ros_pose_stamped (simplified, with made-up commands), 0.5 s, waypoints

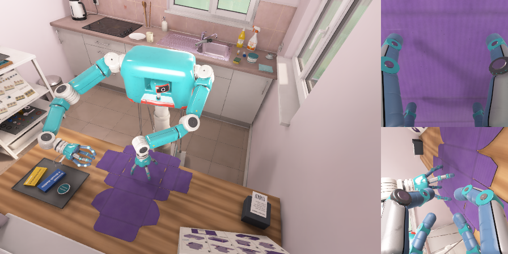R 556 -242 1005, 7 92 -40, -70 -24 -67, 39, tips 0 -27 123, 26 0 123, 0 26 123, -26 0 123. L 504 8 896, 0 0 -100, -59 81 0, 126, tips 0 73 123, 73 0 123, 0 -73 123, -73 0 123. Base. Camera 1042 236 1840, -69 0 -72, -10 99 10
right_pose: {position: {x: 0.5556, y: -0.2419, z: 1.0048}, orientation: {x: -0.765, y: 0.336, z: 0.183, w: 0.518}}
right_gripper: {position: 0.0394}
right_thumb: {thumb_x: 0.0000, thumb_y: -0.0266, thumb_z: 0.1235}
right_index: {index_x: 0.0262, index_y: 0.0000, index_z: 0.1232}
right_middle: {middle_x: 0.0000, middle_y: 0.0262, middle_z: 0.1232}
right_ring: {ring_x: -0.0262, ring_y: 0.0000, ring_z: 0.1232}
left_pose: {position: {x: 0.5037, y: 0.0079, z: 0.8955}, orientation: {x: -0.309, y: 0.951, z: 0.001, w: 0.003}}
left_gripper: {position: 0.1261}
left_thumb: {thumb_x: 0.0000, thumb_y: 0.0727, thumb_z: 0.1231}
left_index: {index_x: 0.0728, index_y: 0.0000, index_z: 0.1231}
left_middle: {middle_x: 0.0000, middle_y: -0.0728, middle_z: 0.1231}
left_ring: {ring_x: -0.0728, ring_y: 0.0000, ring_z: 0.1231}
base: {forward: 0.0000, left: 0.0000, turn_left: 0.000}

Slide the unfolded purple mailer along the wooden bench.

right_pose: {position: {x: 0.5554, y: -0.2417, z: 1.0051}, orientation: {x: -0.765, y: 0.336, z: 0.183, w: 0.518}}
right_gripper: {position: 0.0396}
right_thumb: {thumb_x: 0.0000, thumb_y: -0.0268, thumb_z: 0.1235}
right_index: {index_x: 0.0265, index_y: 0.0000, index_z: 0.1233}
right_middle: {middle_x: 0.0000, middle_y: 0.0265, middle_z: 0.1233}
right_ring: {ring_x: -0.0265, ring_y: 0.0000, ring_z: 0.1233}
left_pose: {position: {x: 0.5035, y: 0.0067, z: 0.8705}, orientation: {x: -0.309, y: 0.951, z: 0.000, w: 0.005}}
base: {forward: -0.0001, left: 0.0000, turn_left: -0.001}
